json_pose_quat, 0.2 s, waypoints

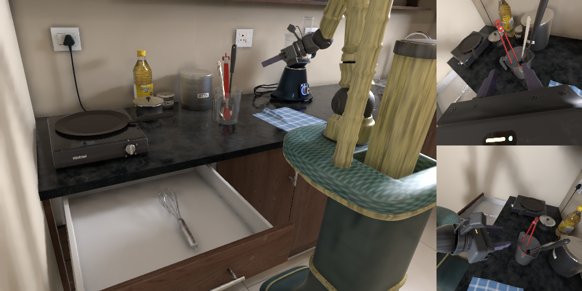R 484 4 404, 60 64 -48, 69 -72 -10, 53. Camera -505 775 620, 78 -45 -43, -48 -88 4
{"arm": {"position": [0.484, 0.004, 0.404], "rotation": [0.229, -0.807, -0.298, -0.456], "gripper": 0.053}}

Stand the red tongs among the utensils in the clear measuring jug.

{"arm": {"rotation": [0.229, -0.807, -0.297, -0.456]}}
